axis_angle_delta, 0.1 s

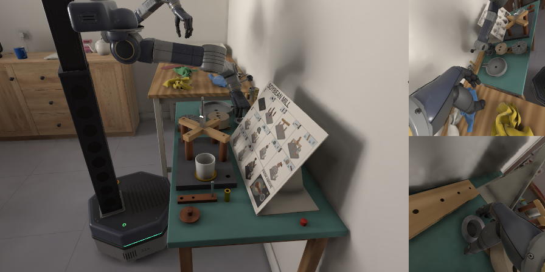R 559 -252 769, 0 0 -100, 1 -100 0, 90, tips 15 -6 125, 24 100 126, 7 99 126, -10 40 66, -22 39 60. L 441 207 1100, 0 0 -100, -45 89 0, 40, tips 15 -19 124, 24 -74 125, 7 -74 125, -10 -40 66, -21 -39 60. Base. Camera -42 -1138 1301, 35 78 -51, 91 -41 -1

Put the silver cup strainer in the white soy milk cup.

right position: 0.0 0.0 0.0; rotation: -0.24 -0.95 -0.17 0.1; gripper: 8.8; thumb: 0.0 0.4 0.0; index: 0.0 -0.4 0.0; middle: 0.0 -0.4 0.0; ring: 0.0 0.0 0.0; little: 0.0 0.0 0.0
left position: 0.0 0.0 0.0; rotation: 0.86 0.52 0.00 0.1; gripper: 4.0; thumb: 0.0 0.0 0.0; ring: 0.0 0.0 0.0; little: 0.0 0.0 0.0
base: 0.0 0.0 0.0
